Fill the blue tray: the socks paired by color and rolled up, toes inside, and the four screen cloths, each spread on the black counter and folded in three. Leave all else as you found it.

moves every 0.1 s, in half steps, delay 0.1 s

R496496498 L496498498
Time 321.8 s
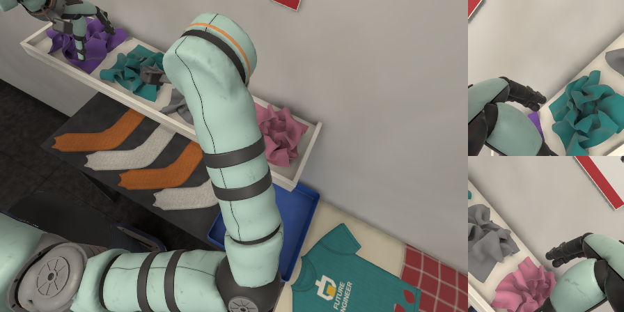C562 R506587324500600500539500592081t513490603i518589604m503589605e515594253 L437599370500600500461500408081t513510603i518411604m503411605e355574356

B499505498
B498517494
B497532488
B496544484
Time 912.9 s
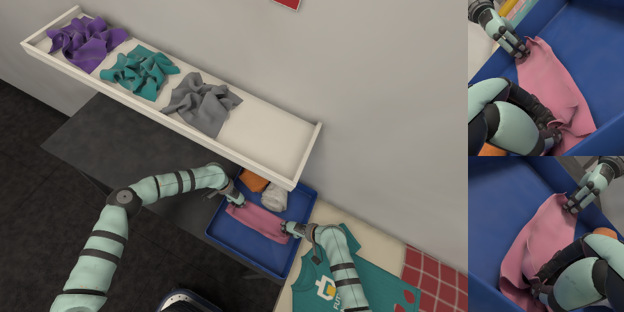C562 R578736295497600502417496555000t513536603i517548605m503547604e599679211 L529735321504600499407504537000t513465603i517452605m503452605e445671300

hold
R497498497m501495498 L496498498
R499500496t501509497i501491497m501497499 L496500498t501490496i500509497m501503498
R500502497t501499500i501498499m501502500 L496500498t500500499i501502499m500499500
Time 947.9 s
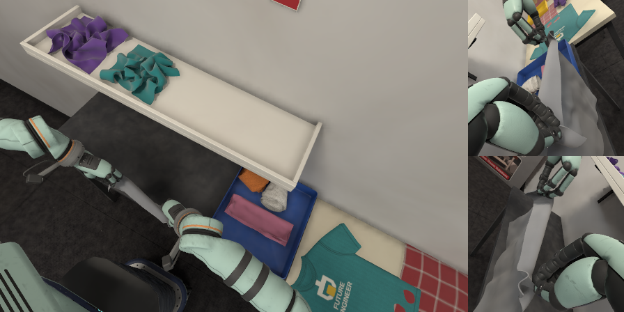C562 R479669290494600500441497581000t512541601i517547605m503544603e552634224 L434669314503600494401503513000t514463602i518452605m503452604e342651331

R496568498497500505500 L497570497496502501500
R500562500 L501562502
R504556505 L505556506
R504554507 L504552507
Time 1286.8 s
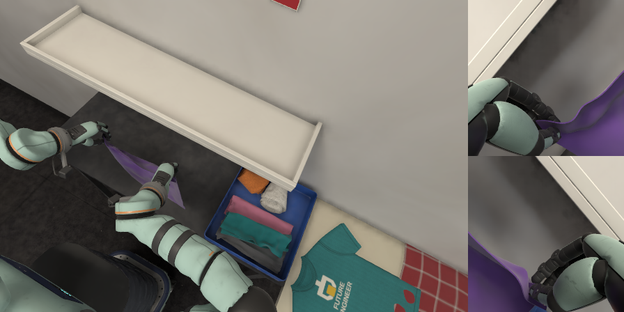C562 R474665320511595529533469589000t514535603i518548605m504547604e519615239 L425665347518595525444531423000t513463602i519453604m503454603e332625341

hold
hold
hold
hold
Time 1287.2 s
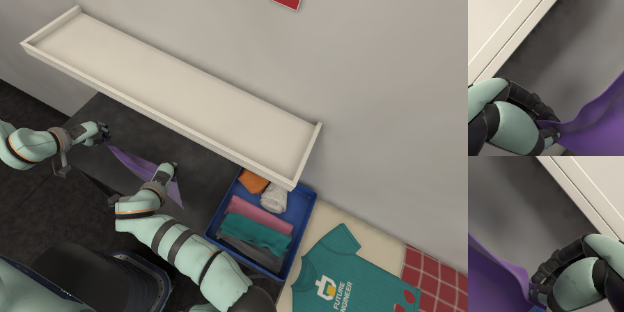C562 R474665320511595529533469589000t514535603i518548605m504547604e519615239 L425665347518595525444531423000t513463602i519453604m503454603e332625341

hold
hold
hold
hold
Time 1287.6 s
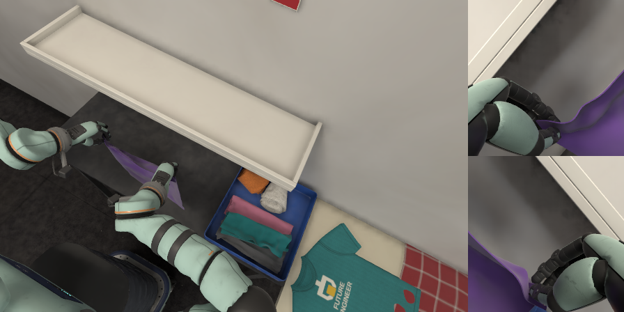C562 R474665320511595529533469589000t514535603i518548605m504547604e519615239 L425665347518595525444531423000t513463602i519453604m503454603e332625341

hold
hold
hold
hold
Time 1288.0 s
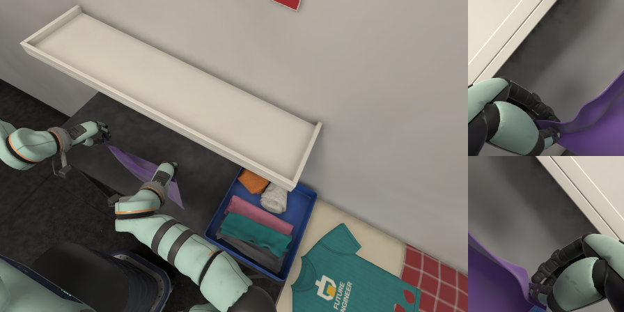C562 R474665320511595529533469589000t514535603i518548605m504547604e519615239 L425665347518595525444531423000t513463602i519453604m503454603e332625341

hold
hold
hold
hold
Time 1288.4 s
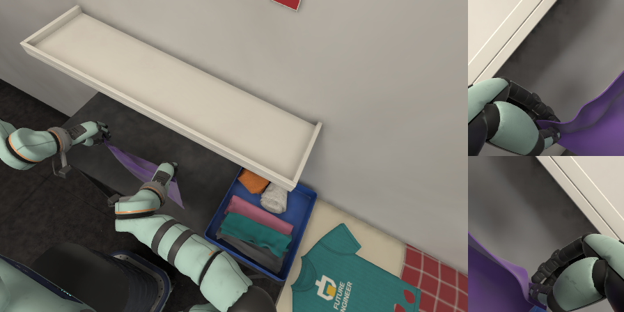C562 R474665320511595529533469589000t514535603i518548605m504547604e519615239 L425665347518595525444531423000t513463602i519453604m503454603e332625341

hold
hold
hold
R506504510510500497500 L506504510508500494500
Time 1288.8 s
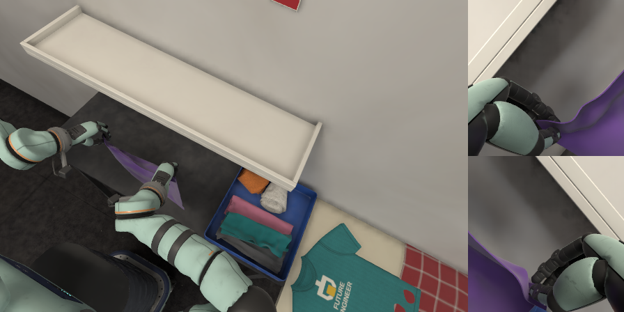C562 R474665320511595529533469589000t514535603i518548605m504547604e519615239 L425665347518595525444531423000t513463602i519453604m503454603e332625341

R515512524520500493500 L512512524518500487500
R518518527524500491500 L513516528521500485500
R516516528524498491500 L515516527521498485500
R516514528524498491500 L515516527521498485500
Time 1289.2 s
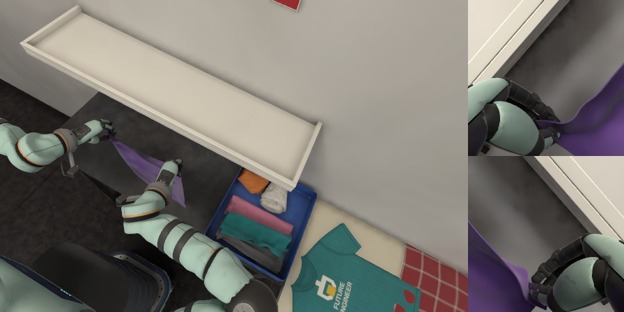C562 R478668327516588544530453583000t514535603i518548605m504547604e521621243 L428668353527588538448547428000t513463602i519453604m503454603e333631344

R516514526524500491500 L515516527521500485500
R516516526525500492500 L515516527521500485500
R516516528525500492500 L515514527521500485500
R517512530522500492500 L514512530520500486500
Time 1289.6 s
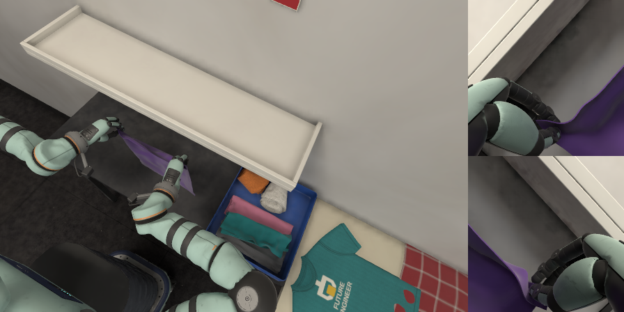C562 R482672334521578559527437573000t514535603i518548605m504547604e523630247 L432671360537578551455563437000t513463602i519453604m503454603e335640347

R519508531522500492500e503528519 L517508533518500487500
R518506534522498492500 L518506534517500486500
R518504534520498493500 L517506533517500486500e511526507
R518504534520500493500 L517506533518500487500e515524506
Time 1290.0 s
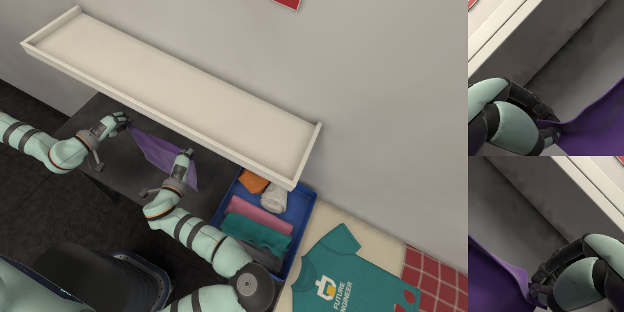C562 R487673342525567570522425563000t514535603i518548605m504547604e524636250 L436673368544567561461575446000t513463602i519453604m503454603e337646348

R518506534520500493500 L518504537518500487500e515526506
R521504537518500493500 L519502539515500490500e519522505
R522502542513500494500 L522502542511500491500e519518505
R522500542512500495500 L523502543511500491500e522516505
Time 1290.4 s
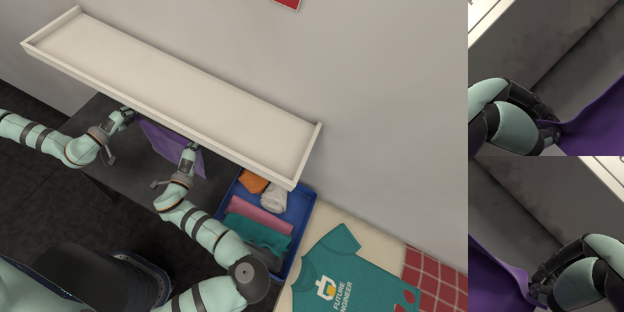C562 R492674351528556578518417553000t514535603i518548605m504547604e523641255 L441674378548556567468583455000t513463602i519453604m503454603e340651349

R522500542513500497500 L520502543510500494500
R523500543513500497500 L522500542510500494500
R521500540512500495500e490512522 L521500540509500492500
R514498522 L512498524
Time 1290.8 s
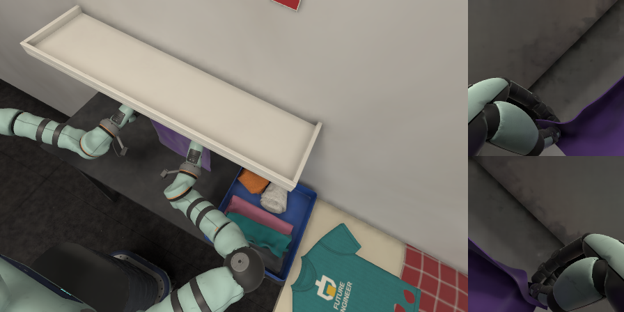C562 R497675361530548583516412545000t514535603i518548605m504547604e521645259 L446675388551548571472588461000t513463602i519453604m503454603e345654350

hold
L499496496502500499500
hold
R499498498 L499496498
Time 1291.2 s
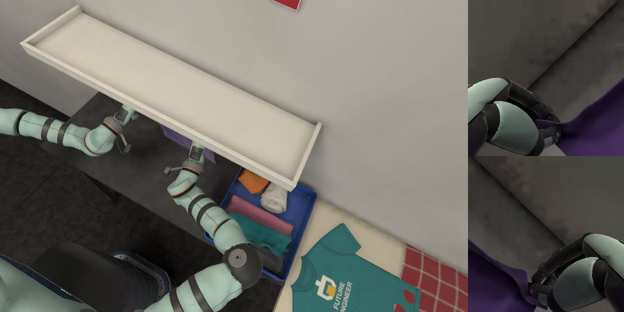C562 R497675362530547583516412544000t514535603i518548605m504547604e521645260 L447675389551547572473588462000t513463602i519453604m503454603e346655350

hold
hold
L499496498
R499496498
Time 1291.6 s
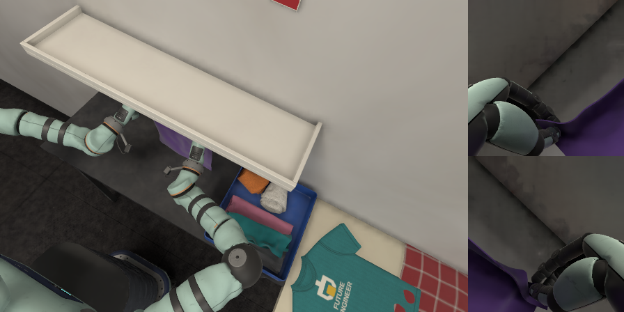C562 R497675362530547583516412544000t514535603i518548605m504547604e520645260 L447675389551547572473588462000t513463602i519453604m503454603e346655350

hold
L499496498
hold
hold
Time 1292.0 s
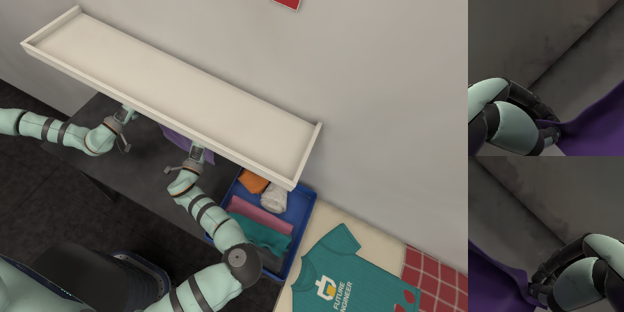C562 R497675363530547583516412544000t514535603i518548605m504547604e520645260 L447675389551547572473588462000t513463602i519453604m503454603e346655350

hold
hold
hold
hold
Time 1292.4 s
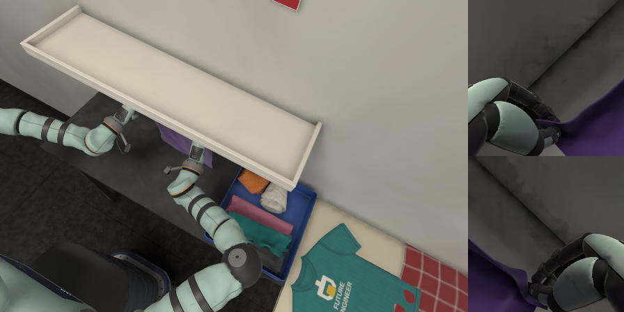C562 R497675363530547583516412544000t514535603i518548605m504547604e520645260 L447675389551547572473588462000t513463602i519453604m503454603e346655350

hold
hold
hold
hold
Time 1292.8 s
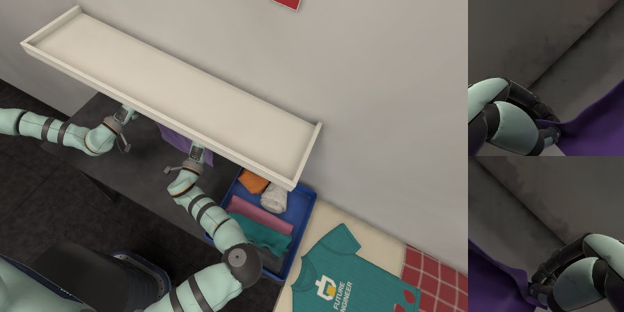C562 R497675363530547583516412544000t514535603i518548605m504547604e520645260 L447675389551547572473588462000t513463602i519453604m503454603e346655350

hold
hold
hold
hold
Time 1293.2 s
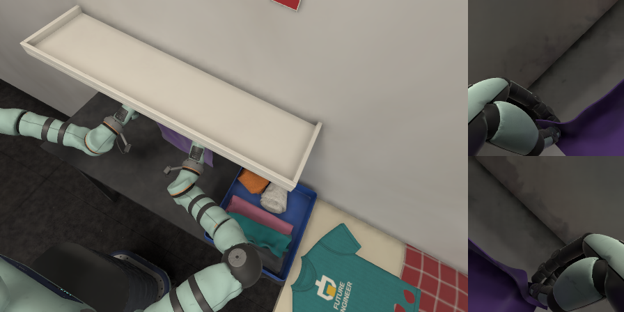C562 R497675363530547583516412544000t514535603i518548605m504547604e520645260 L447675389551547572473588462000t513463602i519453604m503454603e346655350

hold
hold
hold
hold
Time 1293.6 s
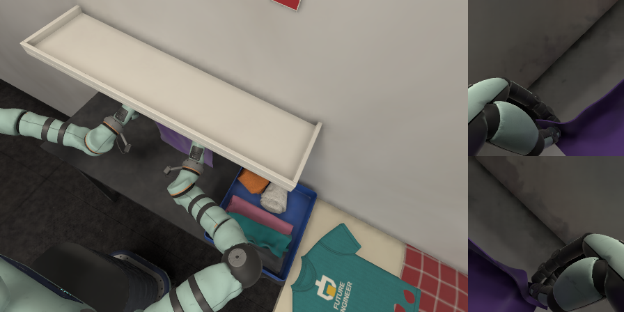C562 R497675363530547583516412544000t514535603i518548605m504547604e520645260 L447675389551547572473588462000t513463602i519453604m503454603e346655350

hold
hold
hold
R509498514 L509498514
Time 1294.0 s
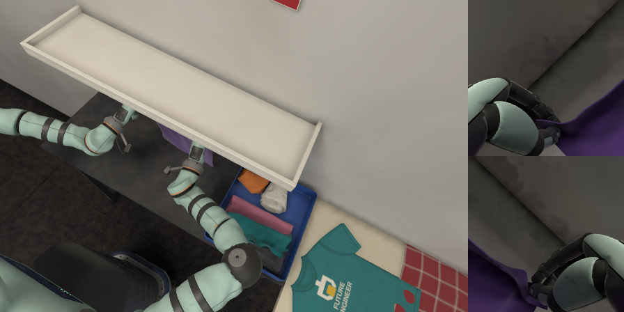C562 R497675363530547583516412544000t514535603i518548605m504547604e520645260 L447675389551547572473588462000t513463602i519453604m503454603e346655350

R517500530 L517500530
R520502536 L519502539e525498502
R520502536 L518502537e527496501
R518500537 L518500534
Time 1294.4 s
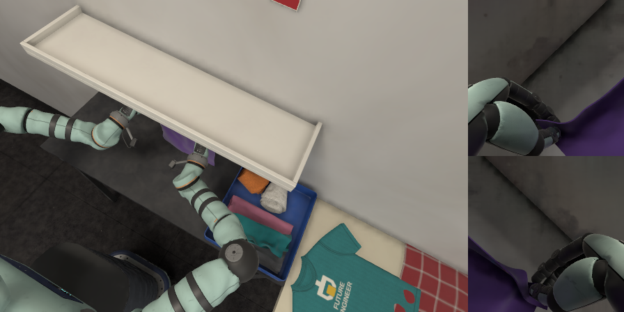C562 R502676371530547583516412545000t514535603i518548605m504547604e518646264 L451676397551547572473588462000t513463602i519453604m503454603e351655350

R516500531 L517500530
R506514510498500501500e489506517 L506514513497500503500
R496528493494500502500 L495528494494500505500
R490532485491500502500 L491534484494500505500
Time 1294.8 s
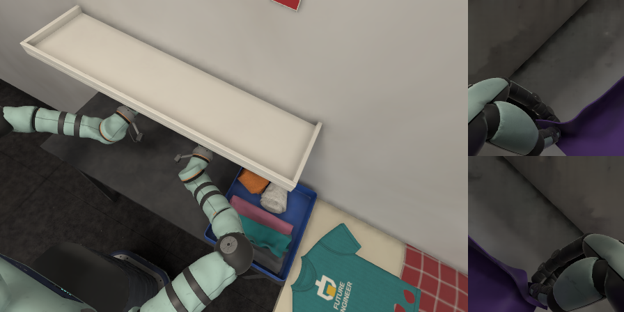C562 R504680374529549582517413546000t514535603i518548605m504547604e516647266 L453680401551550571471587460000t513463602i519453604m503454603e353656351

R490532482490500503500 L489534481491500505500e500508500
R484538469484500506500 L484538469486500509500e494498500
R478542456478500508500 L478540456480500514500
R474544451474500509500 L474542451477500516500
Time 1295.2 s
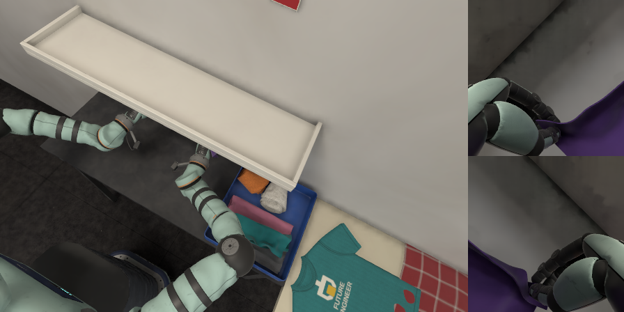C562 R501688369528558577519418554000t514535603i518548605m504547604e517648265 L450688396548558566467582453000t513463602i519453604m503454603e352657350

R474544451474500509500e507490489 L474544451477500516500
R474544451474500509500e502490496 L474544451477500516500
R474544454474500509500 L476544452477500516500
R477540457474500509500 L478540456479500515500e494492500
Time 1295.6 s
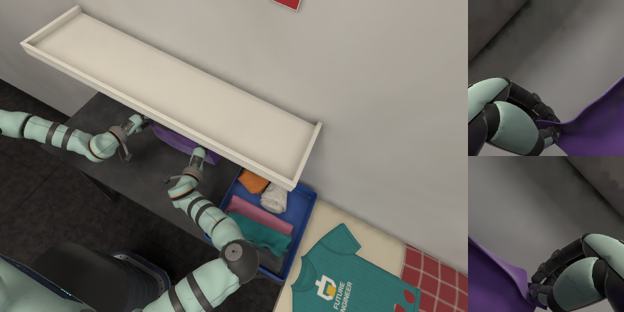C562 R495701357523575562525434571000t514535603i518548605m504547604e519646262 L444700383539575553457566439000t513463602i519453604m503454603e347656350

R478534458475500511500 L479534460480500517500
R479532460476500509500 L479532460480500517500
R481532461475500508500 L479532460479500515500
R479532463475500508500e497490503 L481532461479500515500
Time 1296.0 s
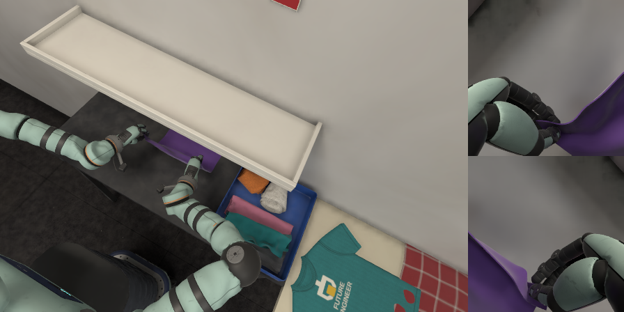C562 R491708349518585549529448580000t514535603i518548605m504547604e520646261 L440708375530585543450552431000t513463602i519453604m503454603e346655350

R478534461476500509500e494490508 L481534461479500515500
R478534461476500509500 L481534461479500515500e508492501
R479534463475500508500 L481534461479500515500
R481530461472500508500 L481528461477500516500
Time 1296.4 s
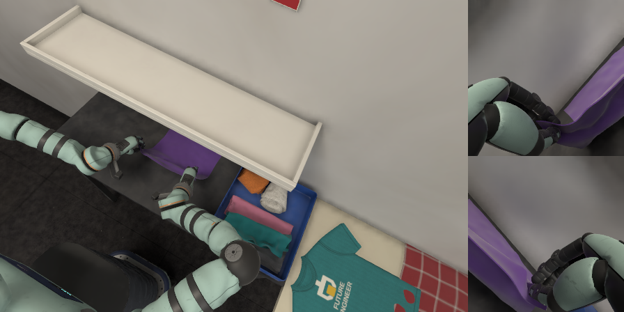C562 R486717340512594533531465588000t514535603i518547605m504547604e519644261 L435717367520594528445535424000t513463602i519453604m503454603e346654350

R478530458469500510500 L478530458474500519500
R477528460468502511500 L479528460473500520500
R478530461468502511500 L479530460471500519500
R478530461468500511500 L479530460471500519500
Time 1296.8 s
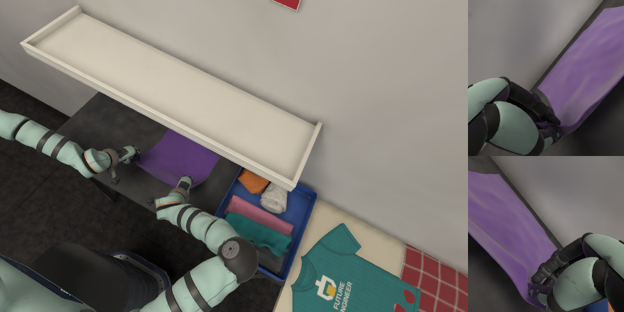C562 R480725330503600508534492594000t514535603i518547605m504547604e517641264 L430725356505600507442508419000t513463602i519453604m503454603e347652350

R481530461469500513500 L481530461474500519500e521490500
R484528466476500509500 L484528466479500515500e518496500
R484526472484500506500 L486528470486500512500
R485526473485500504500 L487526472489500509500
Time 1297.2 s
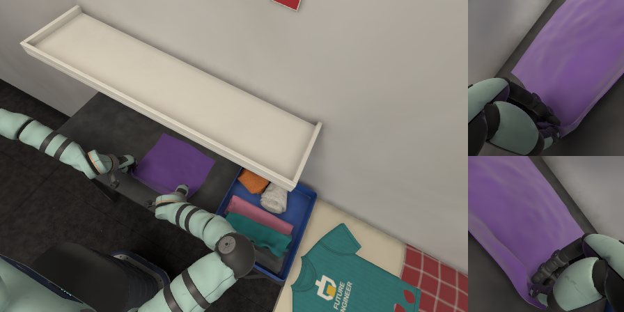C562 R477732323497600491534510594000t514535603i518547605m504547604e516641265 L426731349495600492442490419000t513463602i519453604m503454603e350651350

R487526475487500503500 L487526475488500507500
R491514484493500504500 L493514485
L498502494
R499498498
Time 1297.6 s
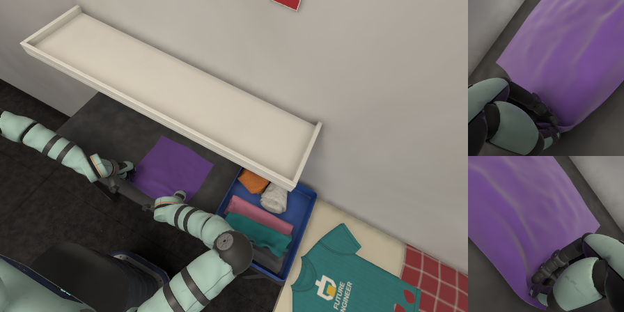C562 R474736319494598484533518593000t514535603i518547605m504547604e516643266 L424736345490599486443483420000t513463602i519453604m503454603e351654350

hold
L499498498
hold
Lt502490496
hold
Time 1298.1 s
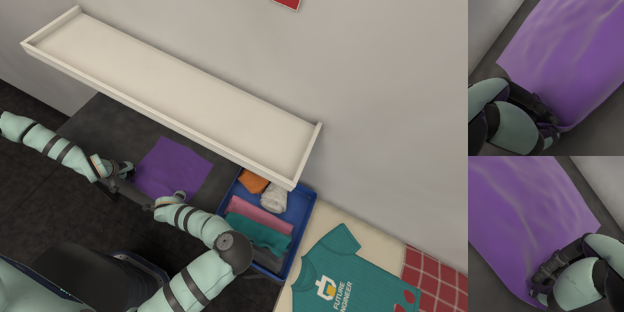C562 R474736319494598484533517593000t514535603i518547605m504547604e516644267 L424736345490599486443483420000t513463602i519453604m503454603e351654350

hold
R499496496502500499500 L496496495
R496496493503500497500t500509497i499492497m500497499 L496496493503500497500t501494498i499508498m500501500
R495498491504500499500t499500500i499499499m499502500 L495498491t501503500i499501499m500496501
R495498491504500499500t499494501i499503500m499504501 L495498491504500499500t500509502i499496500m500495501
R497498490506500498500t499487501i499510500m499510501 L495498491506500498500t500516502i499489500m500489501
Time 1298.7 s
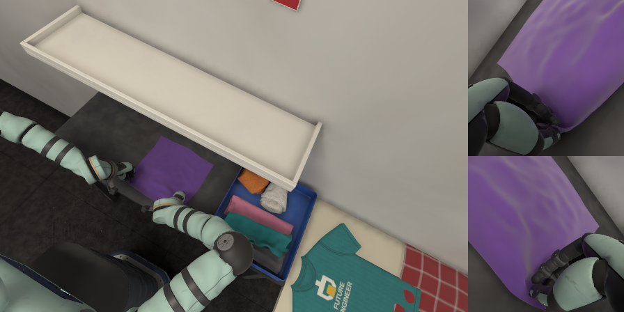C562 R474736318495599486533515593000t514535603i518547605m504547604e516644266 L424736344492599487442485420000t513464602i518453605m503454604e350654350

R495498491t499491502i500505501m500504501e500502503 L497498490505500496500t500510502i500493501m500496501
R495498491504500499500t500490501i500508500m500506500e498498504 L497498490503500497500t500510501i500492501m500493501
R495496491506500498500t500497500i500502500m500501500e500502500 L496496493503500497500t500503501i500498501m500497501
R498482494507504496500t500493500i500507500m500507500e502498496 L496482495506496495500t500507500i500493500m500493500
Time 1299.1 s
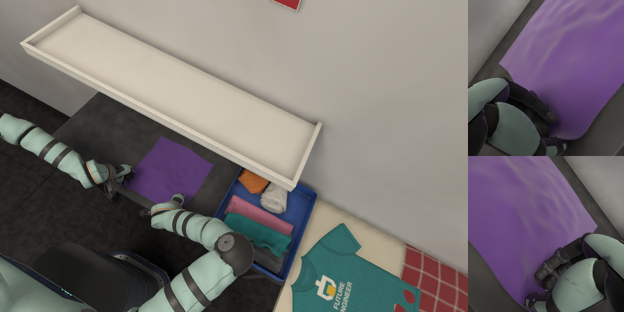C562 R473737316496599490534511594019t513523605i518555605m503555605e516644266 L423736343494599491442489419020t513477604i518444605m503445605e349655350

R497470497510508497500t500499500i500501500m500502500 L497470497510492494500t500502500i500499500m500498500
R499466498512508495500t500495500i500505500m500506500 L499466498512492493500t500505500i500495500m500495500
R500468500513508494500 L500468500510492494500m500497500
R500480500 L500478500507494496500i500497500
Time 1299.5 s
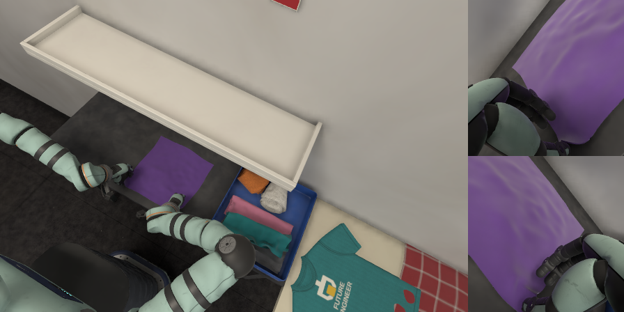C562 R473732316499600497538504592026t513520605i518559605m503559605e517643265 L423732343498600497445497416027t513481605i518441605m503441605e348654350

R500492500502502499500t500498500
hold
hold
R494504487506502498500t500497500i500502500m500502500 L495504488505498496500t500502500i500498500m500498500
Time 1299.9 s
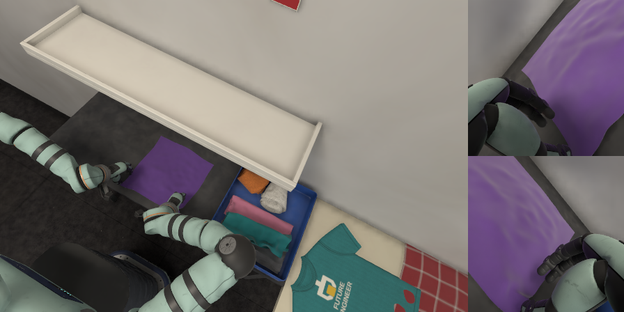C562 R473729317500600500540500591032t513517604i518562605m503562605e517642265 L423729343500600500448500415033t512483605i518438605m503438605e349653350

R489510475510504494500i500503500 L491512476510496494500
R486514470512506493500t500492500i500508500m500507500 L490514472512494493500t500507500i500493500m500493500e511526501
R485514473512506495500t500498500i500502500m500502500 L488514473512494493500t500502500i500499500m500499500e517526499
R485514473512506495500t500494500i500506500m500506500 L488514473512494495500t500506500i500494500m500494500e514532498
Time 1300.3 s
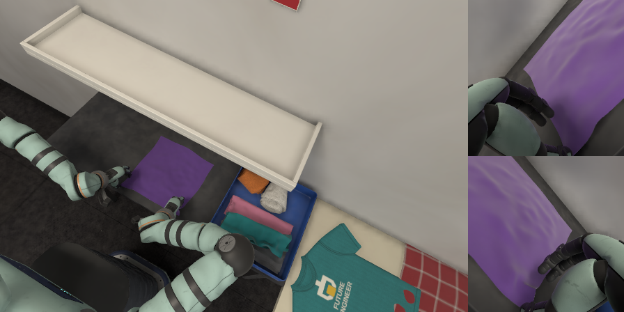C562 R472732313504600506543493590038t512514605i518565605m503565605e516646266 L422731340504600506450507414038t512486605i518435605m503435605e350657350

R488514473510506494500t500492500i500508500m500508500e496544508 L491514476512494495500t500508500i500492500m500492500e514536498
R491514484509504495500e503544500 L494514484507496496500
R496516493e505538493 L498514491503498497500
R499514498e506528492 L499514498
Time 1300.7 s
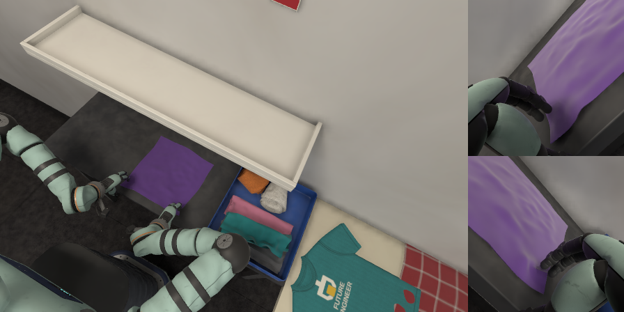C562 R469735308507599514546484587054t512506605i518573605m503573605e516655267 L420735335507599514454516413054t512493605i518427606m503427605e353664350

R499514498e504530492 L499514498
R499514498e505528491 L499514498
R499512498e504524492 L499512498502500499500
R499508498 L500506497
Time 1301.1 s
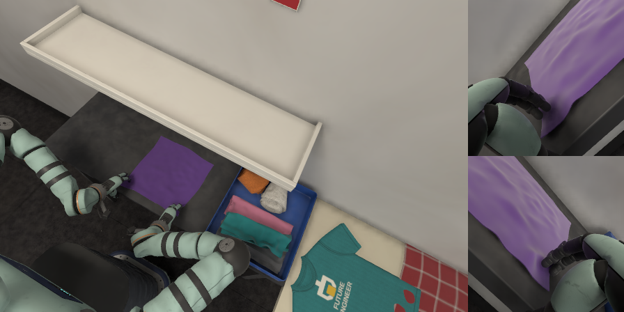C562 R469739309508599514546484587058t512504605i518575605m503575605e517663265 L420739335508599514455516412058t512496605i518425605m503425605e353667350

hold
R500502497500500500500m501500500 L499500498
hold
Lm501501500
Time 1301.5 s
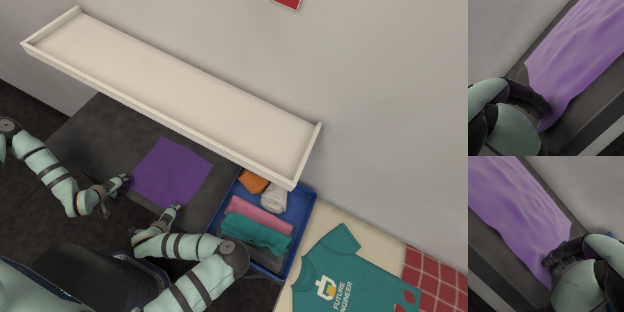C562 R469740308508599515546483587059t512504605i518575605m503575605e517664265 L420740335508598515455517413058t512496605i518425605m503425605e353668349

hold
R497500497500500500500t500501500i500499500 L499500498500500500500t500501500
R496500495t501506500i500496500m500498500e502514493 L497500497502500499500t501496500i500503500m500502500
R496500493503500500500t500502500i500498500m500498501e505522488 L496500493502500499500t500499500i500502500
R497500490504500499500t500504500i500495500m500495501e505524488 L495498491504500499500t500497500i500505500m500505500
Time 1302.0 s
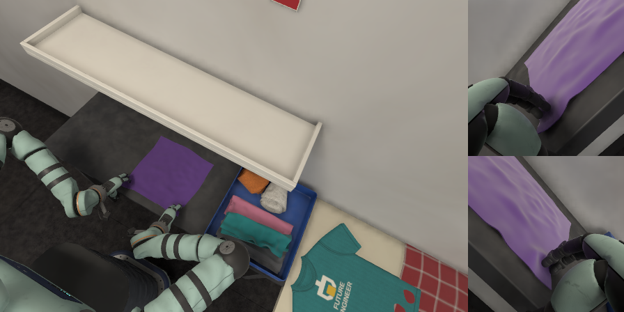C562 R469740308509598516546482587056t513506605i518574605m504575605e518666264 L420740335509598516455519413057t513495605i518426605m504425605e353669349

R494500490506500498500t500504500i500495500e504526489 L495498491504500499500t500497500i500505500
R494500490506500498500i500495500m500495500e503526487 L497498490505500496500m500505500e493518495
R494500490506500498500t500504500i500495500m500491500e503526487 L497498490505500496500t500497500i500505500m500505500e488526495
R494500490506500498500t500504500i500495500m500495500e503528487 L495500491506500498500t500497500i500505500m500505500e488528495
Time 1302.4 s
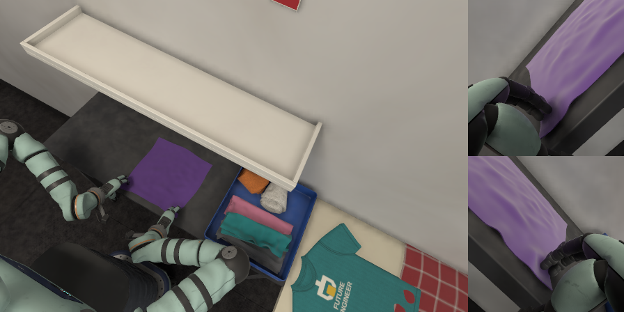C562 R468740307511597521546477586048t513510605i518570605m504572605e519672261 L419740333511597520455523413049t513492605i518430605m504429605e352673349

R495500491507500496500t500504500i500495500m500491500e501530486 L496500493507500496500t500492500i500505500m500505500e489528493
R495500491509500495500t500504500i500495500m500495500e500530484 L496498493509500495500t500496500i500505500m500505500e488528492
R494500490509498495500t500504500i500495500m500490500e497532484 L495498491509500495500t500492500i500505500m500505500e487530490
R494500490510498494500t500504500i500495500m500495500e499536483 L494500490510500494500t500496500i500505500m500505500e488532489
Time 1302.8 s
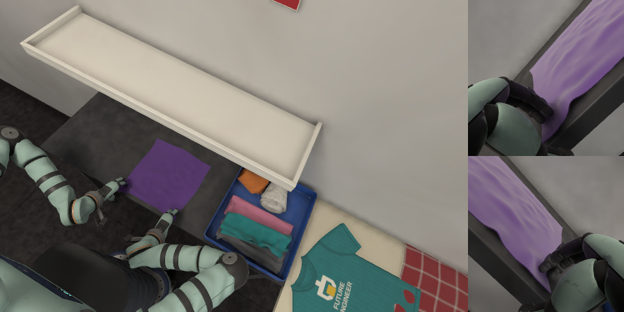C562 R468740305514596526545471585039t513514605i518565605m504566605e519677258 L418740332513596525456528415040t513487605i518435605m504434605e350678347

R495500488515500493500t500508500i500495500m500493500e496542480 L495500491513500494500t500496500i500506500m500504501e488534489
R493500488516500491500t500504500i500495500m500494500e494550474 L495500491513500494500t500495500i500506500m500505501e487536485
R493500488521500490500t500508500i500495500m500494500e490556466 L494500490516500491500t500495500i500506500m500505500e485542482
R495502488527500485500t500504500i500495500m500494500e486558465 L495500488519500489500t500495500i500506500m500506500e481548477
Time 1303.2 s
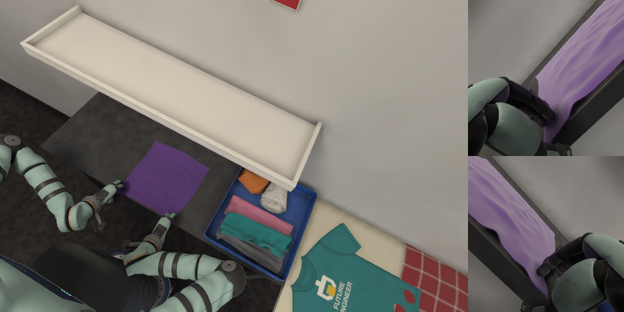C562 R467740304519592535543460581027t513520605i518559605m503560606e518687253 L418740331517593533457537418030t513482605i518441606m504438606e347685344

R495502491522500486500t500505500i500495500m500494499e488544473 L495500491516500491500t500494500m500506500e485540479
R495500494t500502500i500497500m500497499 L496498495509500495500t500498499m500501499e492518491
R497498497504500499500t500505499i500497499m500497499 Lt500492498i500506498m500503499
Rt500502500i500498500m500497500 Lt500498499i500503499
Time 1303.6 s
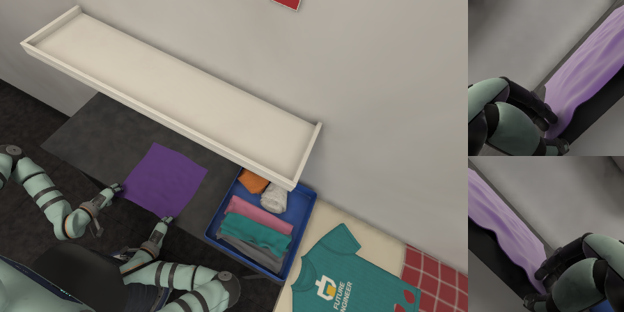C562 R466740302526584547539446575017t513525605i518554605m503555606e516696248 L417740330522588543460548422019t513476605i518446606m504444606e344693340

Rt500504499i500497500m500498500 Lt500494499i500505499m500503500
Rt500509497i500494498m500497498 Lt501491498i499507498m500504499
Rt500502499i500499499m500498499 Lt501488496i499509497m500505498
Rt500505499i500497499m500497499 Lt501492498i499507498m500504499
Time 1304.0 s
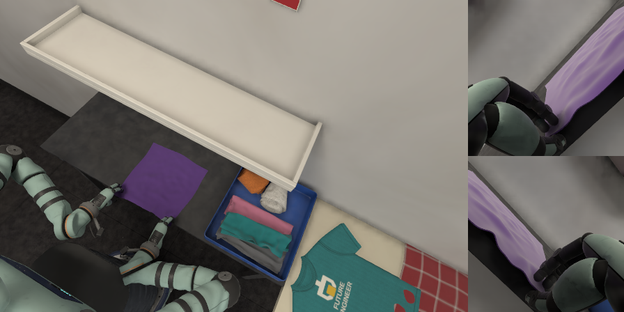C562 R466740302526584548539445574011t513529604i518551605m503553605e516696248 L417740330523587543460549422010t513470603i518449605m504446605e344693341

Rt501506499i500495499m500497500 Lt500498499i500504499m500502500
Rt501509497i500493498m500496499 Lt499502501i500502500m500500501
Rt500506498i500495498 Lt499503501i500501500
Rt500501500i500497500m500498500 Lt499503501
